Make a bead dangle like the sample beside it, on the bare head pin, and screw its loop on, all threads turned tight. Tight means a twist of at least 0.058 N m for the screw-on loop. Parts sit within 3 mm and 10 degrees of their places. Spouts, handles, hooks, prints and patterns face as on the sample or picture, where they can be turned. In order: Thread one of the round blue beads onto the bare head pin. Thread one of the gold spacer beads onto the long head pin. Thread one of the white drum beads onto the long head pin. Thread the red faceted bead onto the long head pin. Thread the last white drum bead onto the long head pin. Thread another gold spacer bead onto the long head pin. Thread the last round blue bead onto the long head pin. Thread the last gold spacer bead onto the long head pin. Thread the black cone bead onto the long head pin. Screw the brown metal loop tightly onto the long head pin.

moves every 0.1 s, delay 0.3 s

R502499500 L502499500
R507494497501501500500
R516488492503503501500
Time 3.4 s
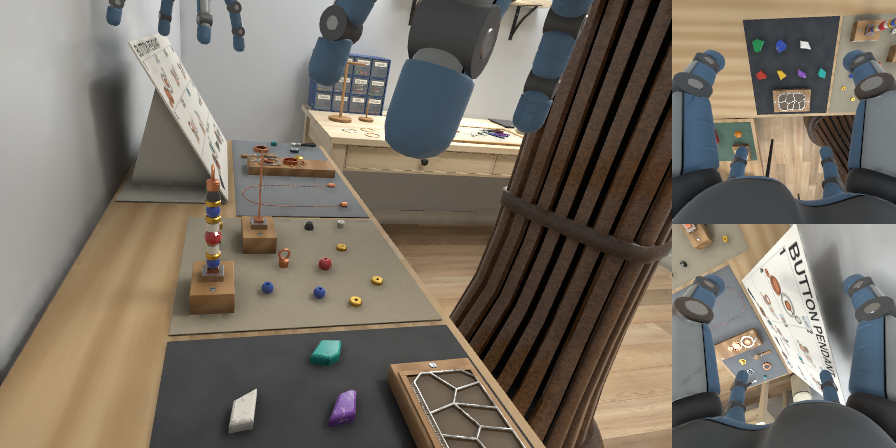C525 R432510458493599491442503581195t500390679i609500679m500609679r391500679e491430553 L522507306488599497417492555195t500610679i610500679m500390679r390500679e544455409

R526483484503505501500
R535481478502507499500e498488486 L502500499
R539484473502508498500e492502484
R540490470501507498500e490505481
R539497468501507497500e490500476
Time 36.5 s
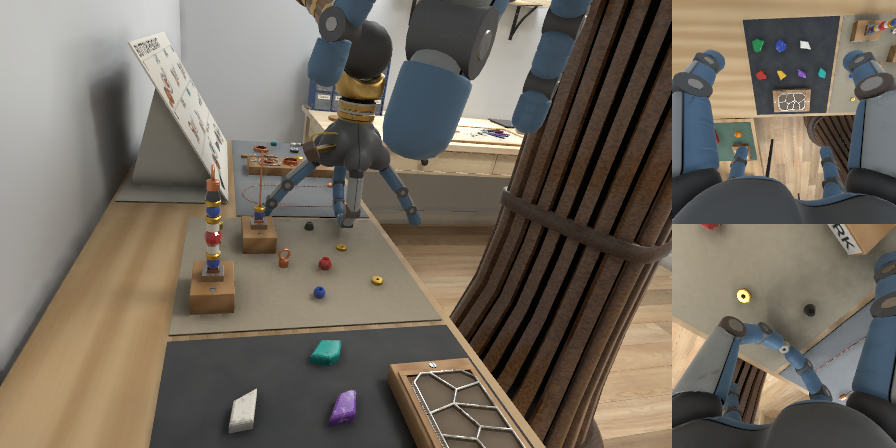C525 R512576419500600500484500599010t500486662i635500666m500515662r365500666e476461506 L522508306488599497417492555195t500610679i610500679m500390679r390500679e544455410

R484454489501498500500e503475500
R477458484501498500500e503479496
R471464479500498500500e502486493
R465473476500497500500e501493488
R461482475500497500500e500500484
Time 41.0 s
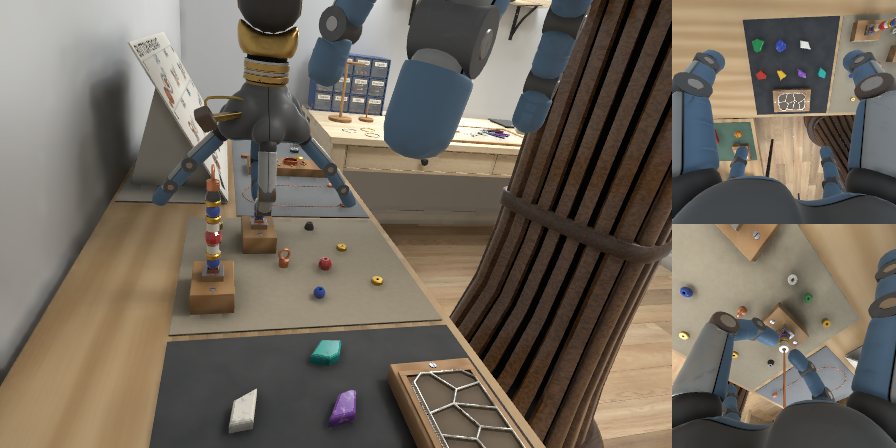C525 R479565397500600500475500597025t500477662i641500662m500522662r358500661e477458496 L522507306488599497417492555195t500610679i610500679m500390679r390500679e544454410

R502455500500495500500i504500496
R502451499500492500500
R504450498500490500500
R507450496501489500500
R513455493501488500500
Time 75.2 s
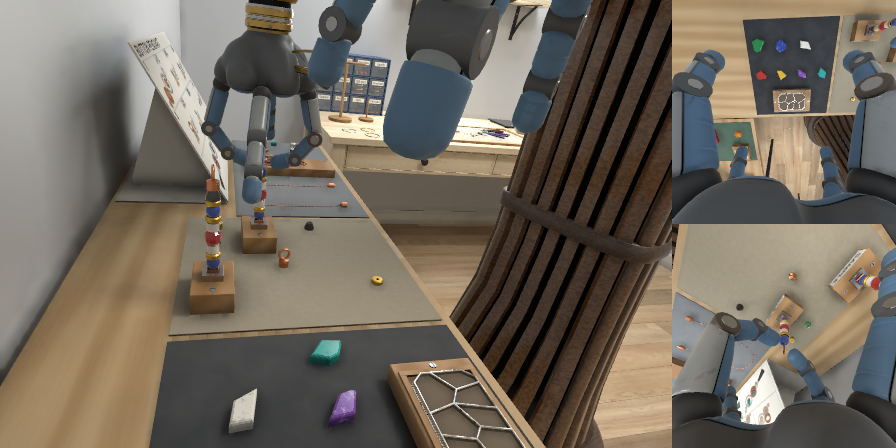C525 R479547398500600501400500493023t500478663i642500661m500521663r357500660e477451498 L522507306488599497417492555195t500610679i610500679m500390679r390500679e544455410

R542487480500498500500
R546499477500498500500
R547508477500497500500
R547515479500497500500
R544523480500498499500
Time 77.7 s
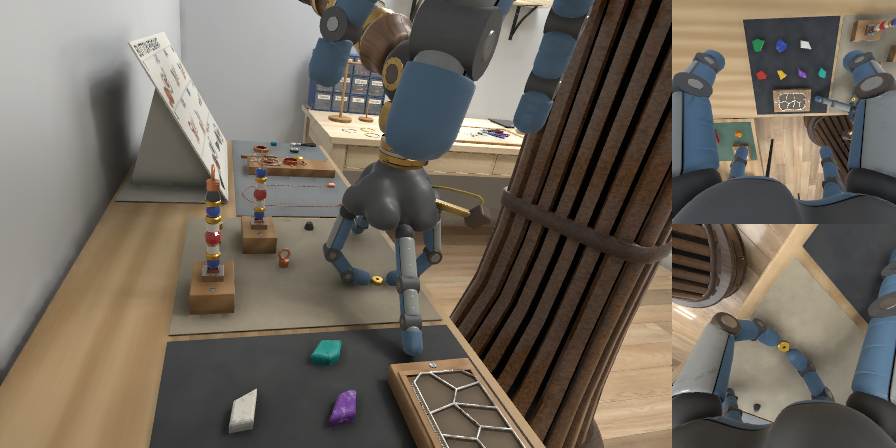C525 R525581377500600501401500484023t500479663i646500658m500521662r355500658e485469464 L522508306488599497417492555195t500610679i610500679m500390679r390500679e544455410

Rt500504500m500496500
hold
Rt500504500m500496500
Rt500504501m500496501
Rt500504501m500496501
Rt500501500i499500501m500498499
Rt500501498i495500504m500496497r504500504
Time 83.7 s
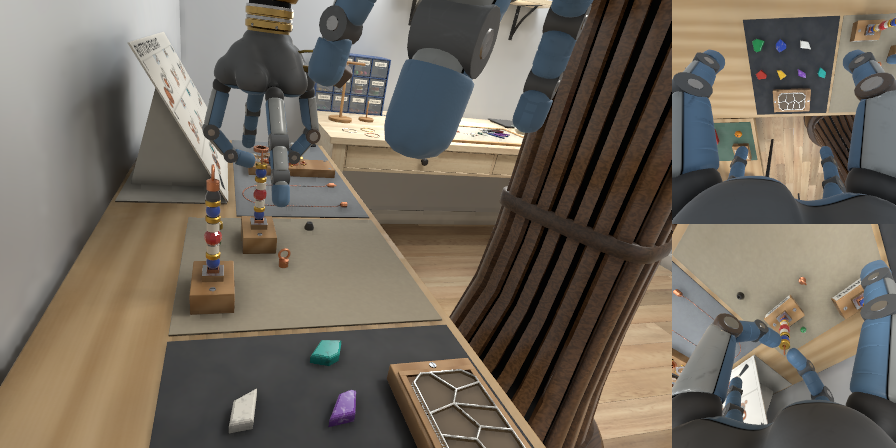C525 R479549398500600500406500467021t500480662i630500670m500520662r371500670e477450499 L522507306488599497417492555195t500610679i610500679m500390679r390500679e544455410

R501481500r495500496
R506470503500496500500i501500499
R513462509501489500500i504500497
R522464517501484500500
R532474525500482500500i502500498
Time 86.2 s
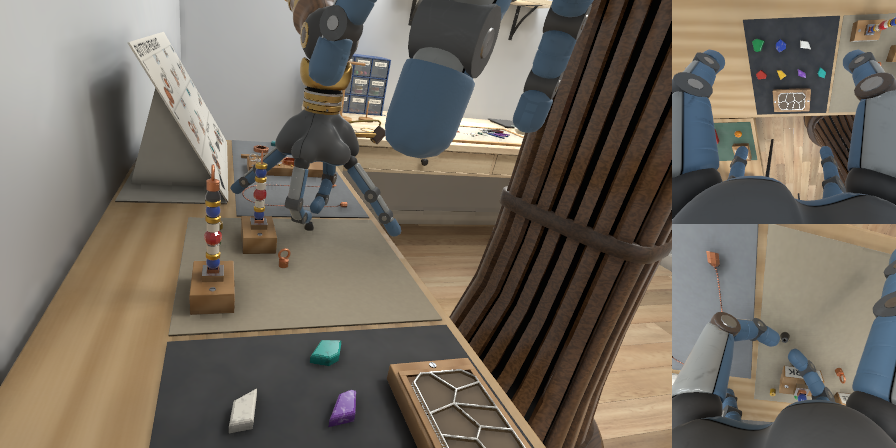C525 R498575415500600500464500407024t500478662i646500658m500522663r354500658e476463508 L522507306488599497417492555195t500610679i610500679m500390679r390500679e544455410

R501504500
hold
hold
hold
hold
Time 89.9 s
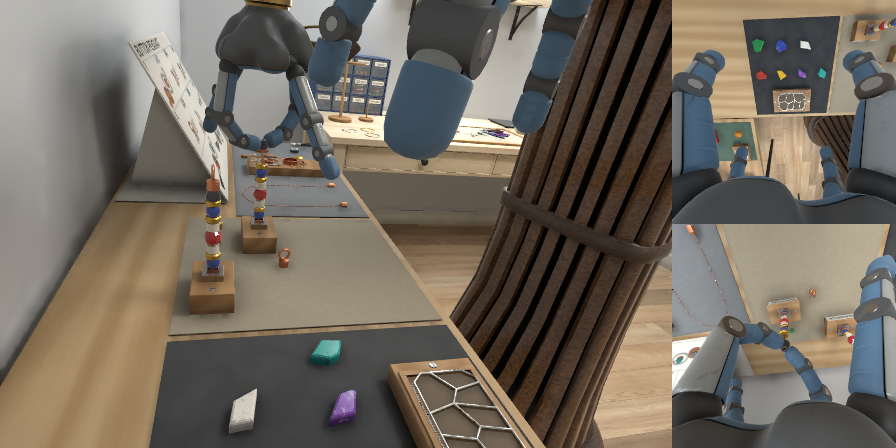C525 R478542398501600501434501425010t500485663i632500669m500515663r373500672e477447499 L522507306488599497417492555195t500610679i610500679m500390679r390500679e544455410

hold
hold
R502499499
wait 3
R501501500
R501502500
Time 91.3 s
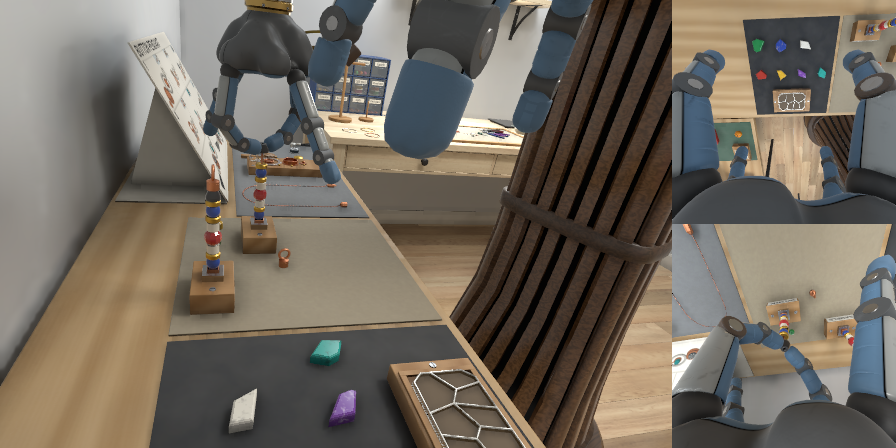C525 R479544398500600500434501425010t500485663i632500669m500515663r373500672e477448499 L522507306488599497417492555195t500610679i610500679m500390679r390500679e544455410

R502505500
hold
hold
hold
Rt500501499i502500499m500498498
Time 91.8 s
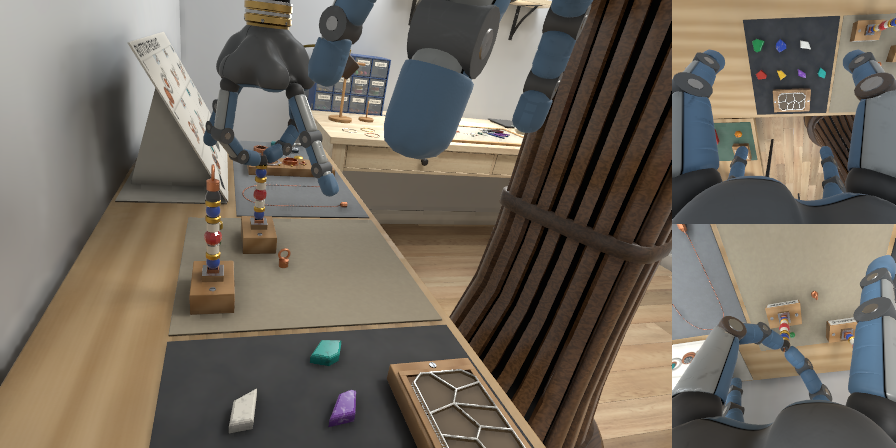C525 R479548398500600501434501425010t500485663i632500669m500515663r373500672e477450498 L522507306488599497417492555195t500610679i610500679m500390679r390500679e544455410

Rt500501500i501500500m500499500
Rt500499500m500501500
Rt500498500m500502500
Rt500497500m500503500
Rt500497500m500503500
Rt500497500i505500496m500503500r494500496
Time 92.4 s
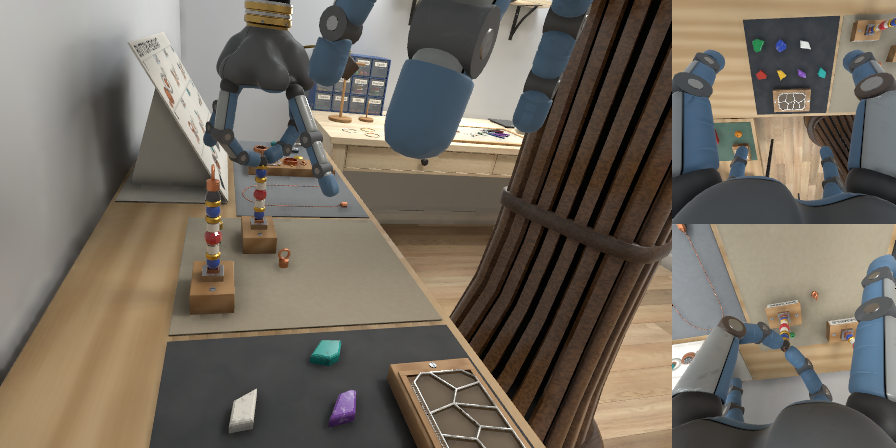C525 R479548398500600500434501425012t500484663i632500669m500516663r373500672e477450498 L522507306488599497417492555195t500610679i610500679m500390679r390500679e544455410

Ri507500495r488500492
Ri510500492r485500489
Rt500499500i508500494m500501500r488500491
R502493499499498501500r492500494
R502483499499495501500i505500496r496500496
R507479493500491500500i505500495r498500498
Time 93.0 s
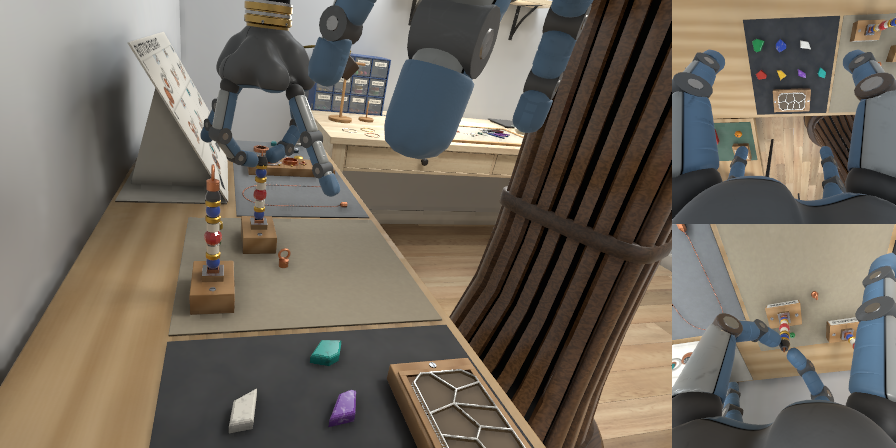C525 R479548398500600500434501425020t500480663i635500667m500520663r363500665e477450498 L522507306488599497417492555195t500610679i610500679m500390679r390500679e544455410

R515482482501487500500i505500495r497500497
R520496473501485500500i505500496r497500497
R521514470500484500500i505500496r495500496
R519530475500484500500
R514538483500484500500i504500497r496500496
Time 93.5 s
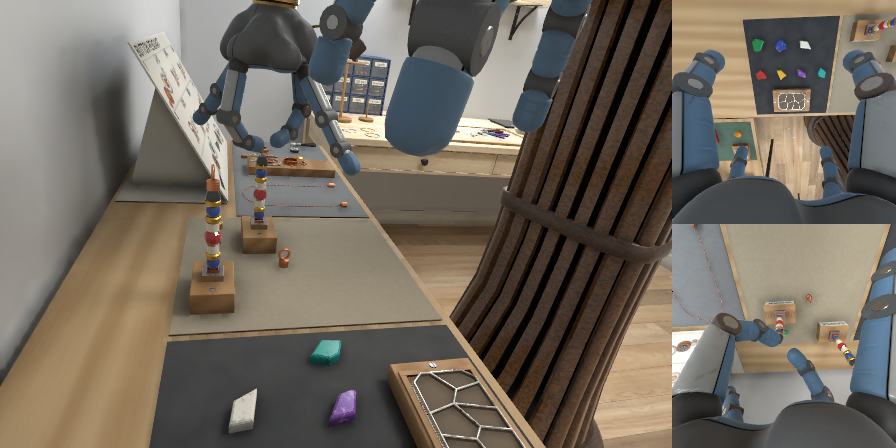C525 R481541394500600500445500416021t500480663i641500662m500520663r358500661e478447496 L522507306488599497417492555195t500610679i610500679m500390679r390500679e544455410

R510542490499483500500r499500499
R507543494499483501500
R504540497499486501500
R502533499500490500500
R501522500500495500500
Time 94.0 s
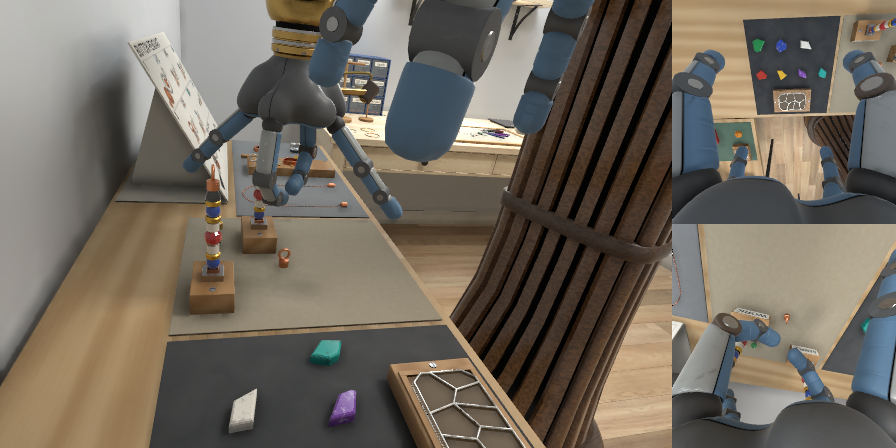C525 R490557383500600501474501404021t500480663i646500658m500520663r354500657e479457482 L522508306488599497417492555195t500610679i610500679m500390679r390500679e544455410

R501509500499498501500
hold
hold
hold
hold
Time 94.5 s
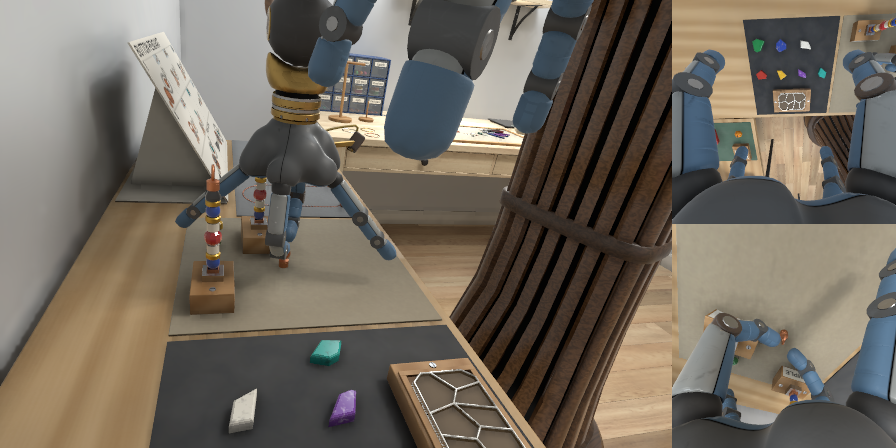C525 R491572382500600500490500401021t500480663i645500658m500520663r354500657e480466479 L522508306488599497417492555195t500610679i610500679m500390679r390500679e544455410

R501506500
R501512501
R501512501
R501508500501500500500
R502504500
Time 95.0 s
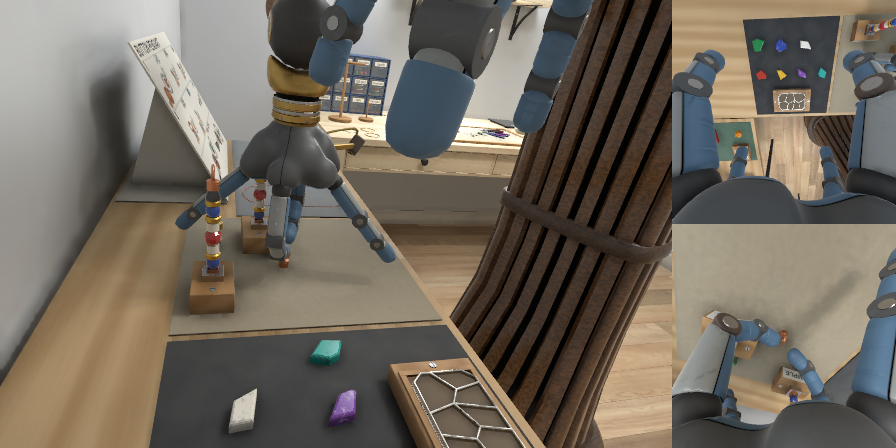C525 R491574382500600500490500401021t500480663i645500658m500520663r354500657e480467479 L522507306488599497417492555195t500610679i610500679m500390679r390500679e544455410

R502501500500500500500
hold
hold
Rt500503500m500497500
Rt500505500m500495500
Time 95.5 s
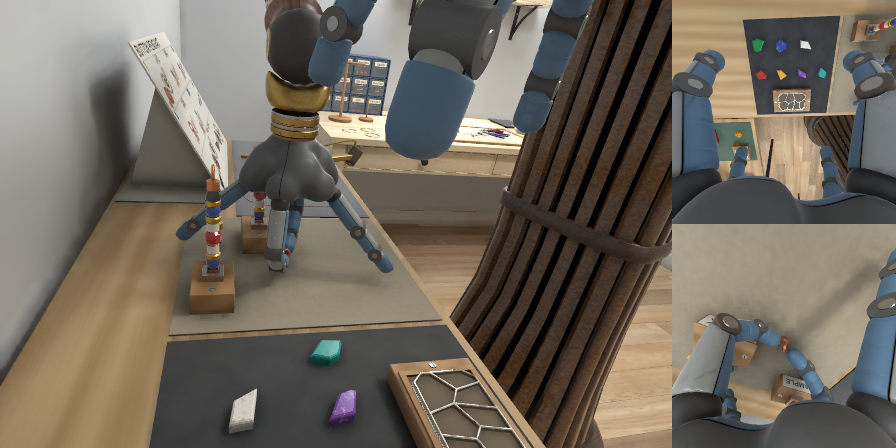C525 R490578382500600500490500401021t500480663i645500658m500520663r354500657e480469479 L522507306488599497417492555195t500610679i610500679m500390679r390500679e544455410

Rt500505500
Rt500505500m500495500
Rt500505500m500495500
Rt500505500m500495500
Rt500505500m500495500
Rt500505500m500495500
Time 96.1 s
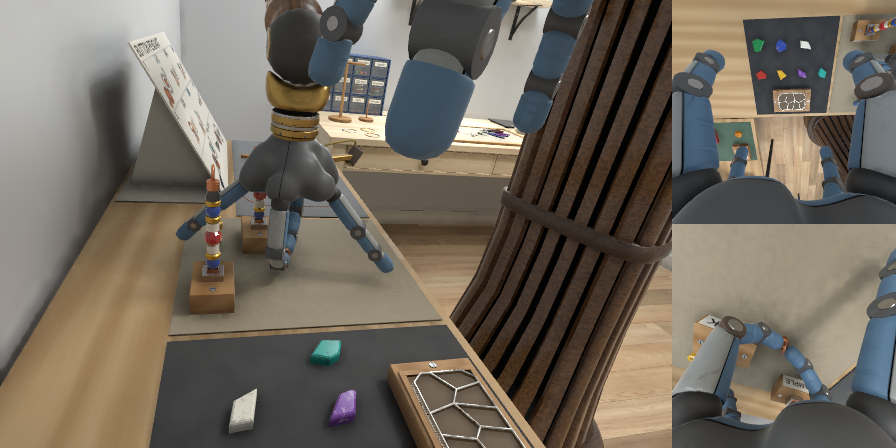C525 R490577382500600500490500401009t500486663i645500658m500515663r354500657e480469479 L522507306488599497417492555195t500610679i610500679m500390679r390500679e544455410

Rt500502500m500497500
Rt500502498i500500499m500496497r502500501
Rt500503496i497500503m500494494r506500505
Rt500504495i493500506m500492493r508500506
Ri491500507m500493495r508500506
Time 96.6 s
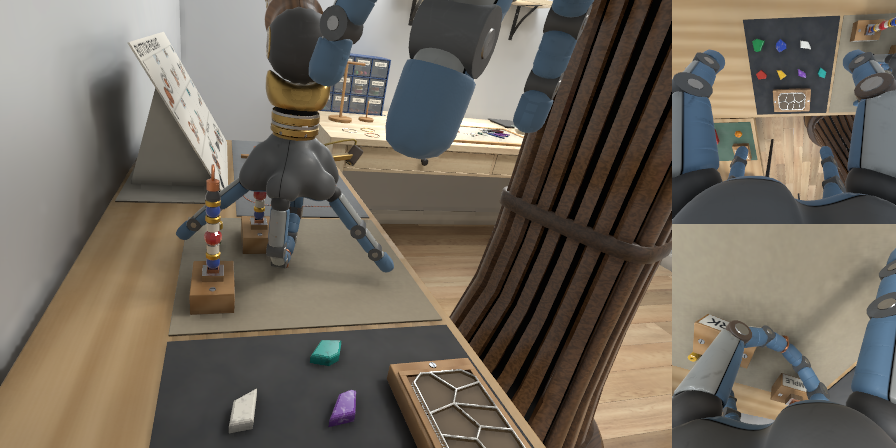C525 R491577382500600500490500401000t500491664i645500658m500510664r354500657e480469479 L522507306488599497417492555195t500610679i610500679m500390679r390500679e544455410

R501497500t500504497i491500507r508500506
R501493500500501500500i492500506r508500506
R501483500500505500500i494500504r508500505
R501473501500511500500r508500505
R501465501500515500500r508500505
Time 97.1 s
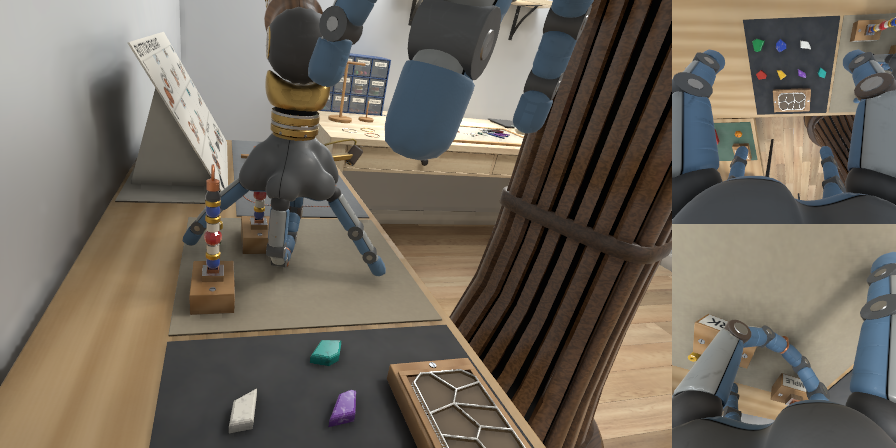C525 R490577382500600500490500401000t500492662i634500667m500508662r365500666e480469479 L522507306488599497417492555195t500610679i610500679m500390679r390500679e544455410

R501462500500517500500i497500502r508500505
R501461501500517500500i496500502r509500505
R501461501500518500500r508500504
R500462501501518500500
R499462501501518500500i496500502r504500502
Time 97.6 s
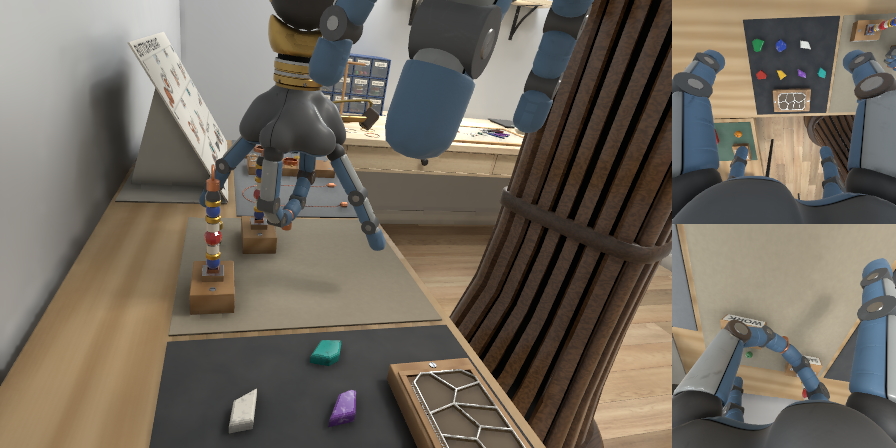C525 R490561382500600500466500406000t500492662i628500672m500508662r377500673e479460481 L522507306488599497417492555195t500610679i610500679m500390679r390500679e544455410

R499462503500518500500i495500502r502500501
R499462504500517500500
R498463505500517499500t500505497i496500502
R497463506500518499500i495500502
R494464509500518500500
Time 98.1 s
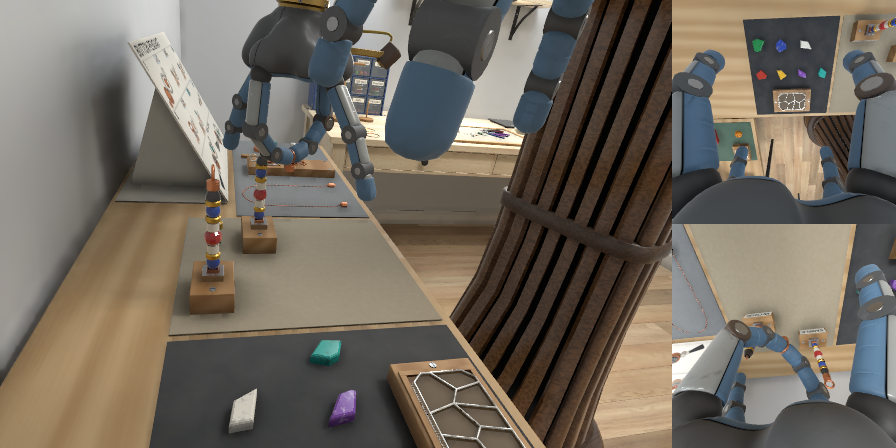C525 R489540383500600500436500423000t500492662i621500675m500508662r384500677e479448484 L522508306488599497417492555195t500610679i610500679m500390679r390500679e544455410

R491468513501518500500
R486479520501518500500
R483493526500517500500
R485508524500517500500
R489520517500518500500
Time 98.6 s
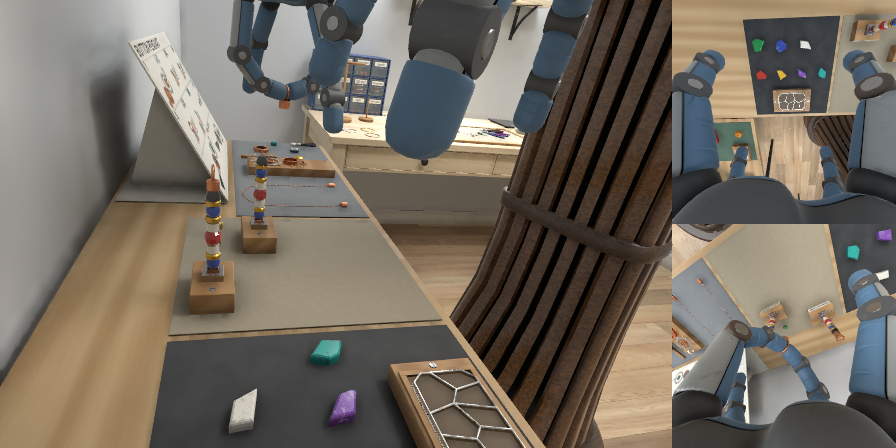C525 R485521388500600500414500450000t500492662i615500677m500509662r384500677e480436491 L522507306488599497417492555195t500610679i610500679m500390679r390500679e544455410

R495529508501518500500
R499534502501517500500
R502531499500513500500
R502525500500509500500
R502513500
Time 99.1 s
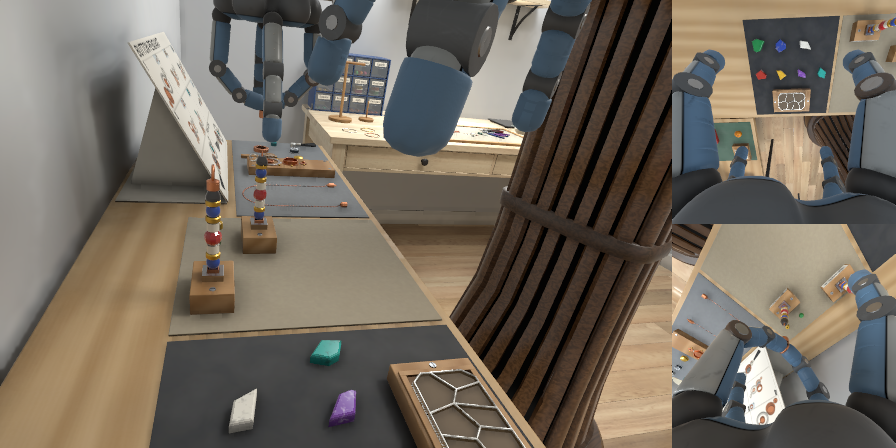C525 R479531398500600501402501481000t500492662i615500677m500509662r384500677e479437500 L522507306488599497417492555195t500610679i610500679m500390679r390500679e544455410

R502503501500501501500
hold
hold
R501499499
hold
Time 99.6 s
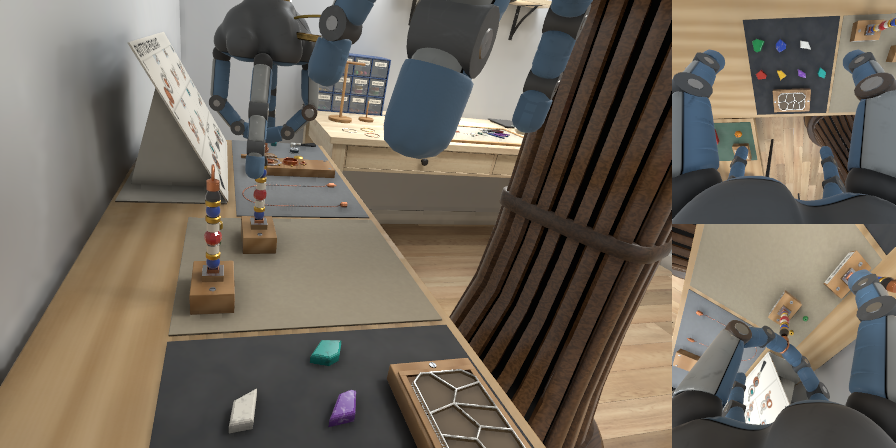C525 R479540398500600501400500493000t500492662i615500677m500509662r384500677e478442498 L522507306488599497417492555195t500610679i610500679m500390679r390500679e544455410

R501499499
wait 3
R502500499499500500500
R502502499
R502503500
R502503500
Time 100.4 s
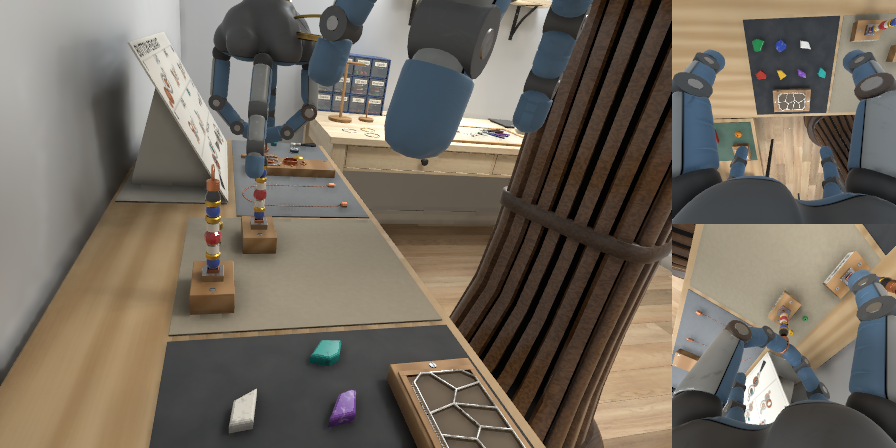C525 R478540397500600501400500493000t500492662i615500677m500509662r384500677e478442498 L522507306488599497417492555195t500610679i610500679m500390679r390500679e544455410

R502502500
R501501500
R501501500
hold
hold
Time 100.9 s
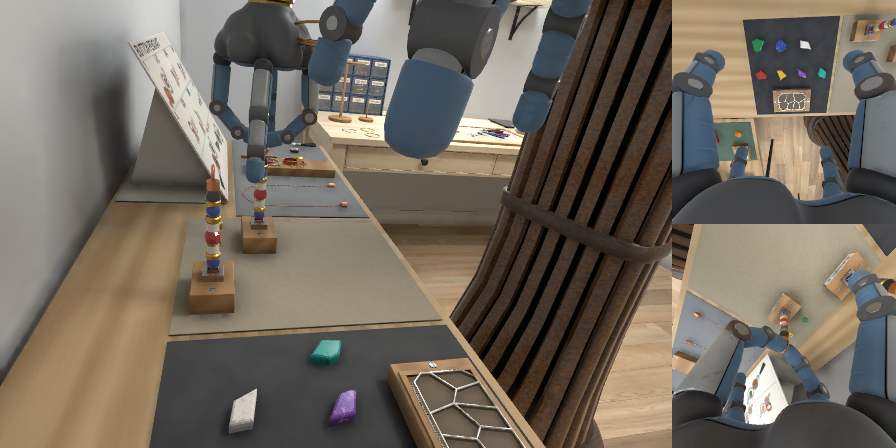C525 R479541397500600500400500493000t500492662i615500677m500509662r384500677e478443499 L522507306488599497417492555195t500610679i610500679m500390679r390500679e544455410

R502500500500513500500
R502500500500528500500
R501500499500538500500
R501500500500544500500
R502500500500547500500
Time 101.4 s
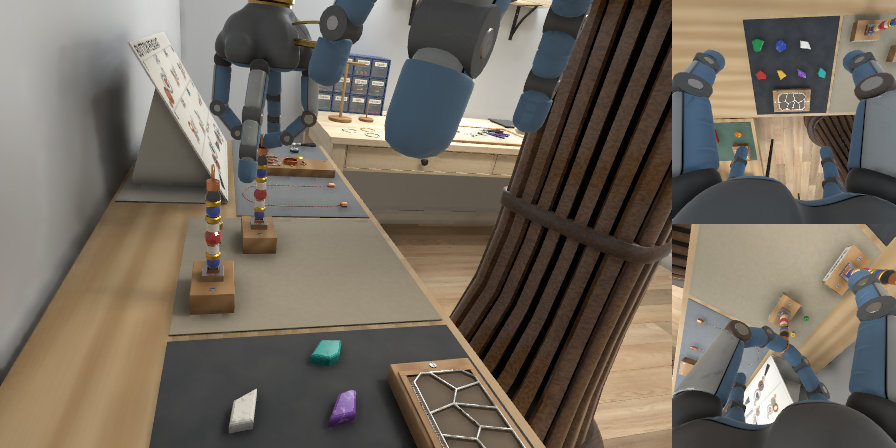C525 R479542397500600500400500507000t500492662i615500677m500509662r384500677e478443499 L522507306488599497417492555195t500610679i610500679m500390679r390500679e544455410

R502500500500547500500
R502500500500547500500
R501500500500547500500
R501500500500547500500
R501500500500547500500
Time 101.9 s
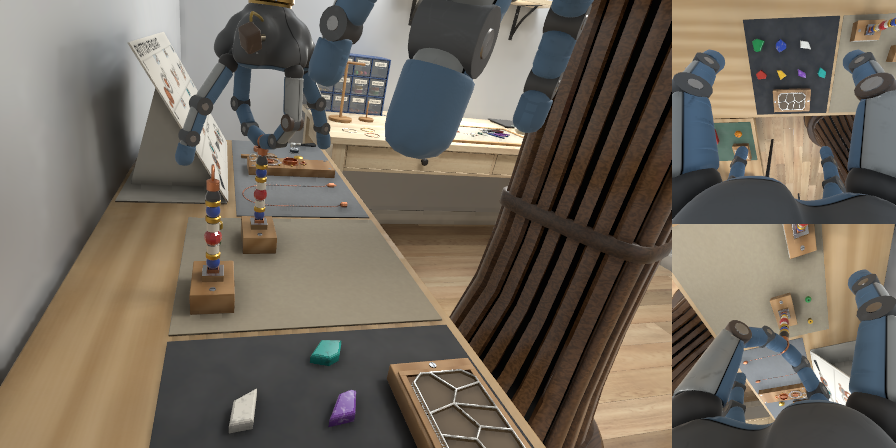C525 R479542397500600500439500579000t500492662i615500677m500509662r384500677e479440498 L522507306488599497417492555195t500610679i610500679m500390679r390500679e544455410

R502500500500547500500
R502500500500547500500
R501500499500547500500
R501500500500547500500
R502500500500547500500
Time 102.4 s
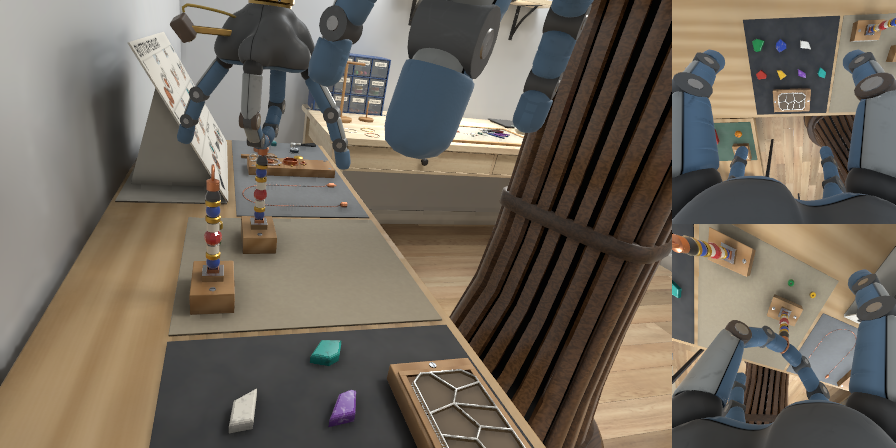C525 R479542397500600500524500597000t500492662i615500677m500509662r384500677e480435496 L522507306488599497417492555195t500610679i610500679m500390679r390500679e544455410

R502500500500547500500
R502500500500547500500
R501500499500548500500
R501500500500549500500
R501500500500549500500
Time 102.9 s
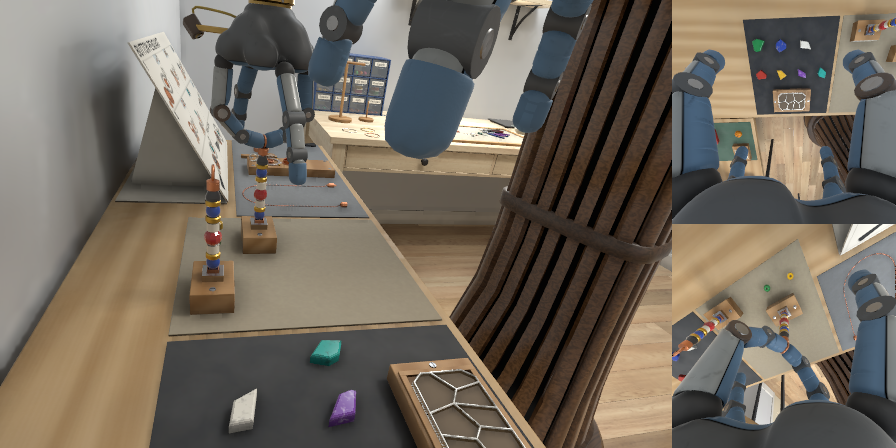C525 R479542397500600500591500542000t500492662i615500677m500509662r384500677e481430494 L522507306488599497417492555195t500610679i610500679m500390679r390500679e544455410

R502500500500549500500
R502500499500549500500
R502500500500549500500
R501500500500546500500e501499493
R501500500500539499500e497508499
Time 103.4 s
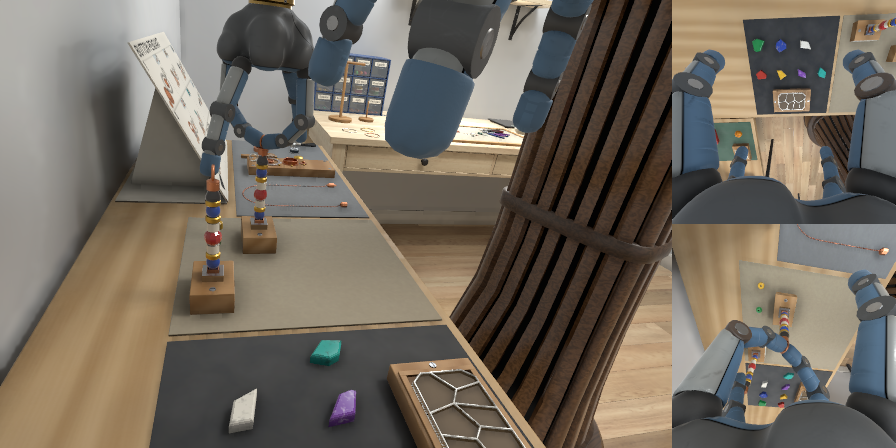C525 R479542397500600500588500452000t500492662i615500677m500509662r384500677e484423491 L522507306488599497417492555195t500610679i610500679m500390679r390500679e544455410

R501500500500528499500e497509499
R502500500500514500500
hold
hold
Rt500505496m500494496
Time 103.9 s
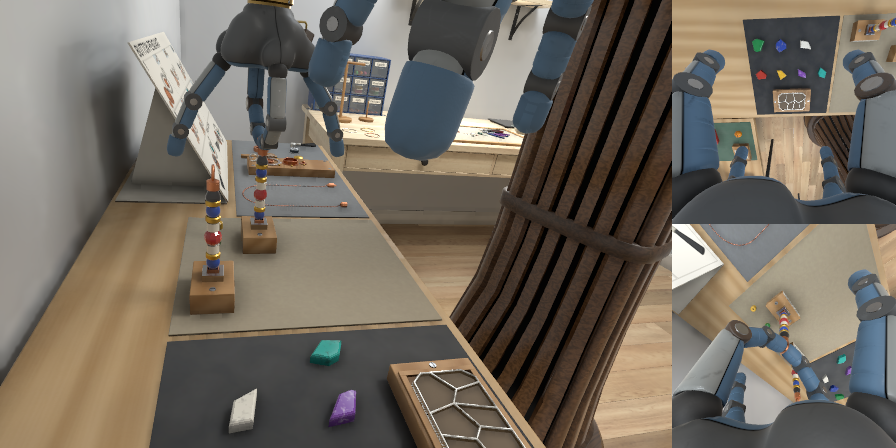C525 R479542397500600500535500406000t500492662i615500677m500509662r384500677e485421489 L522507306488599497417492555195t500610679i610500679m500390679r390500679e544455410

Rt500503498m500496498
Rt500501500m500499500
Rt500499500m500501500
Rt500498500m500502500
Rt500497500m500503500
Rt500497500m500503500
R501499500t500492501i510500495m500508501r490500495
Rt500491501i520500489m500506500r483500491
Rt500492502i520500488m500504501r480500488
Rt500495501i519500487r484500489
